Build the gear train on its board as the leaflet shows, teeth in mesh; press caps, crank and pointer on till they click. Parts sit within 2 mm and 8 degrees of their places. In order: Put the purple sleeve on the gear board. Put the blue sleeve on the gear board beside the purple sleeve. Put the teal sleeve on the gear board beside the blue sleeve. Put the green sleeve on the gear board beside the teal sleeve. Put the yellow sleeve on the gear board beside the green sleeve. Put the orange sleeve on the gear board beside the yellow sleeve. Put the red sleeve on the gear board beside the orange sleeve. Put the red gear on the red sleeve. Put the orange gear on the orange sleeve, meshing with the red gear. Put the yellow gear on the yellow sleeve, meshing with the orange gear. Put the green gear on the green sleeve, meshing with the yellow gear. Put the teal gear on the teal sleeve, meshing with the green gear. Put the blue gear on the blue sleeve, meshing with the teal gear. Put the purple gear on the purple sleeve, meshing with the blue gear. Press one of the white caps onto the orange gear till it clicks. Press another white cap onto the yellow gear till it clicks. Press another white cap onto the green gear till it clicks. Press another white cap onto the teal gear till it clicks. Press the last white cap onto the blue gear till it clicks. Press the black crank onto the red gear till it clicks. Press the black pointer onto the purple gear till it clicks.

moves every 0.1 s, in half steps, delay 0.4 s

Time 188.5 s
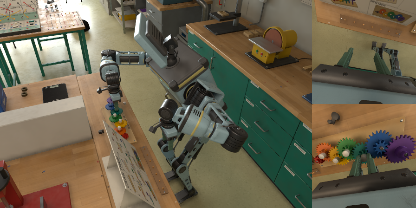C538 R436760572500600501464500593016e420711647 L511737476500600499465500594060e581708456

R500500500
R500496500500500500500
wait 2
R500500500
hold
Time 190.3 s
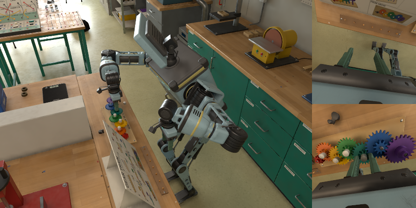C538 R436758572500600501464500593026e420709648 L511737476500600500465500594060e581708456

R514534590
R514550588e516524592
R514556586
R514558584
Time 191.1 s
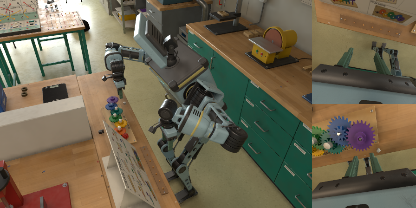C538 R441758602500600500464500593032e426713680 L511737476500600500465500594060e581708456

R502534514
R500516504
R500504500
hold
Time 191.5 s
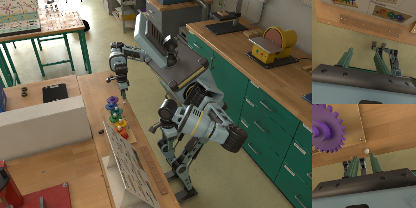C538 R443771615500600500464500593032e431719692 L511737476500600500465500594060e581708456

hold
R500516500
R500532500
R502540498
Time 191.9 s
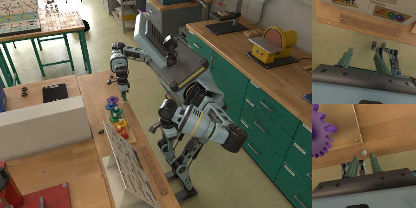C538 R443774616500600500464500593032e432720692 L511737476500600500465500594060e581708456

R502536498e500512498
R500526500e500504500
R500518500
hold
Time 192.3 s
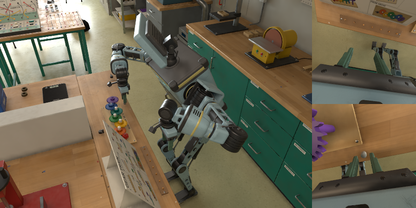C538 R443779616500600500464500593032e432723692 L511737476500600500465500594060e581708456

hold
hold
R500500500500500500476
hold
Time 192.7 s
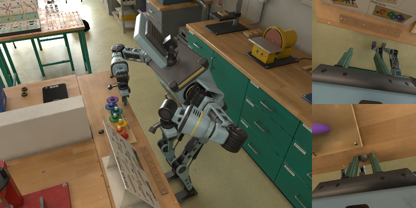C538 R443784616500600500464500593032e432724692 L511737476500600500465500594060e581708456

hold
hold
hold
hold
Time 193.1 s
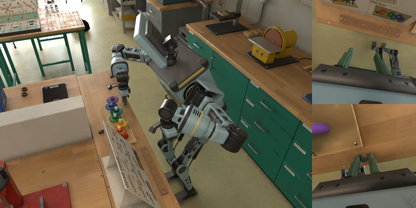C538 R443783616500600500464500593017e432724692 L511737476500600500465500594060e581708456

R500474500
R500444498
R498418492
R494406484
R484402466e478454460
R474410448e472454442
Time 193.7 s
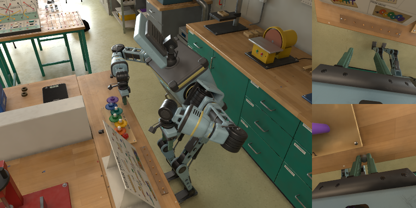C538 R443782616500600500464500593017e432723692 L511737476500600500465500594060e581708456

R466426432e470462426
R462440420e472466416
R458454412
R456468408
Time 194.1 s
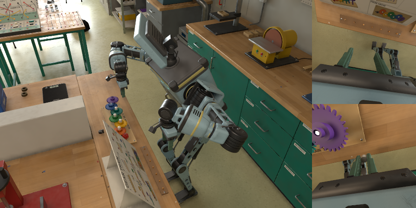C538 R441760610500600500464500593017e427712684 L511737476500600500465500594060e581708456

R462498420500500500500
R468520436
R480532464
R490530486
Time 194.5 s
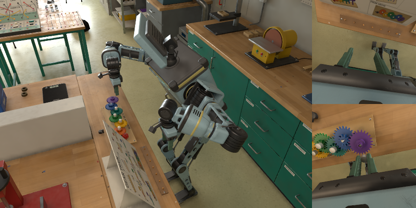C538 R432748593501600501464500593017e422707665 L511737476500600499465501594060e581708456

R498520498
hold
hold
R500500500
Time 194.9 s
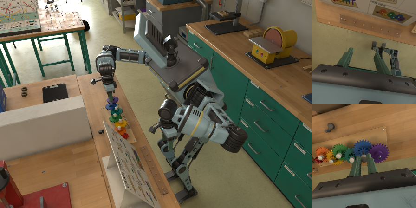C538 R427752581501600501464499593017e420709657 L511737476500600500465500594060e581708456

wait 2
R500502500
R500506500
R500510500
R500510500
R500510500
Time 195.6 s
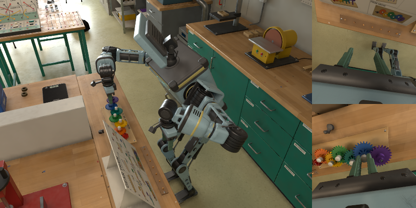C538 R427753581501600501464500593017e420710657 L511737476500600500465500594060e581708456

R500510500
R500512500
R500512500
R500510500
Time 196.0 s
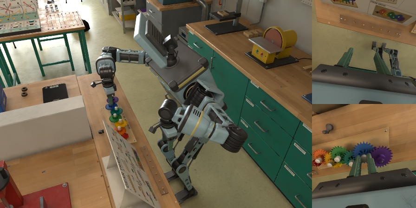C538 R427755581501600501464500593017e420711657 L511737476500600500465500594060e581708456

R500514500
R500516500
R500516500500500500500
hold
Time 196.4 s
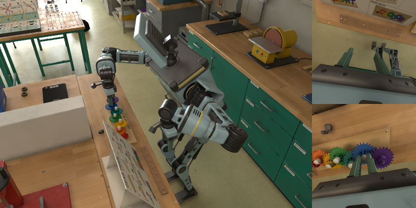C538 R427757581500600500464500593017e420711657 L511737476500600500465500594060e581708456

R500512500
R500510500
R500506500
R500502500
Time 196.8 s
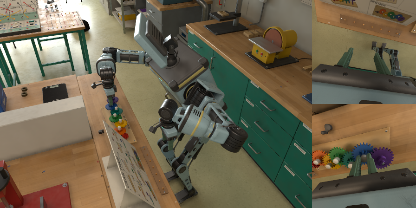C538 R427757581500600500464500593017e420712658 L511737476500600499465500594060e581708456

R500498500
R500496500
R500494500
hold
hold
R500500500
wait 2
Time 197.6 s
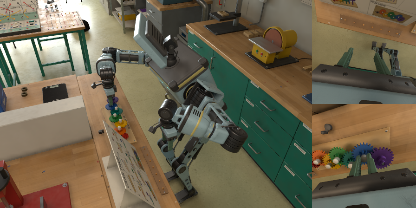C538 R427757581500600500464500593017e420712658 L511737476500600500465500594060e581708456

hold
R500500500500500500510
R500500500500500500509
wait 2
R500486500
R500454496500502500500
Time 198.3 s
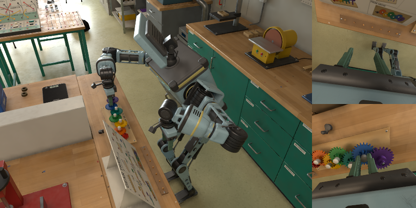C538 R427757581500600500464500593027e420712658 L511737476500600500465500594060e581708456

R494436480500508502511
R482452450500520506500
R470488426498530508500
R466528416498534510500
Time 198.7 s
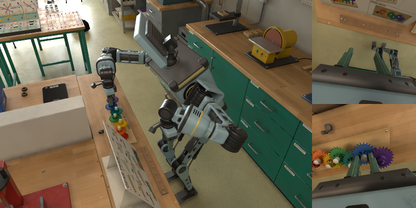C538 R427755581500600500464500593026e420710657 L511737476500600500465500594060e581708456

R466558418498534512500
R468572422498532512500
R470572426498530510500
R472568434498528510500
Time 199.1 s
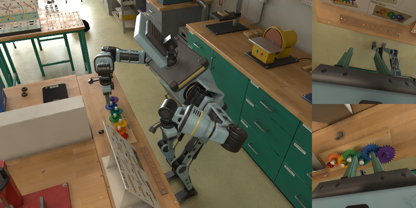C538 R422747569496600500480500598037e421706644 L511737476500600499465500594060e581708456

R476558442498524508500
R482544458500518506500
R488530472500512504500
R494516488
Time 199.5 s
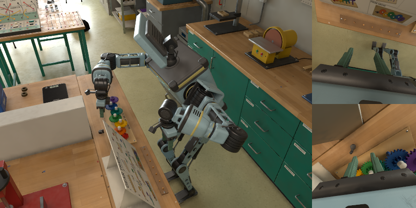C538 R416762553489599501503499600037e423712628 L511737476500600499465501594060e581708456

R498504498498502502500
R500500500
hold
R500508500
